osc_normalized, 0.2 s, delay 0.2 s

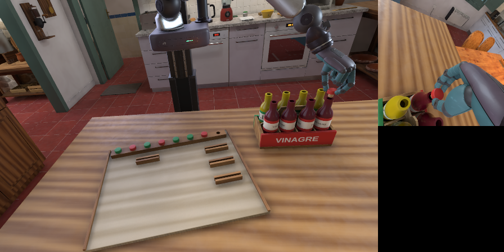R 494 567 221, 1 1 -100, 66 75 2, 18, tips 15 29 125, 24 62 125, 6 63 125, -10 43 56, -22 42 51. Base. Camera 1122 165 559, -81 -11 -58, -5 99 -12

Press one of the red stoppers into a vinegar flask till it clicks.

[0.006, 0.000, -0.020, 0.000, 0.000, 0.000, 0.94, 0.000, 0.000, 0.000, 0.000, 0.000, 0.000, 0.000, 0.000, 0.000, 0.000, 0.000, 0.000, 0.000, 0.000, 0.000, 0.000, 0.000, 0.000]
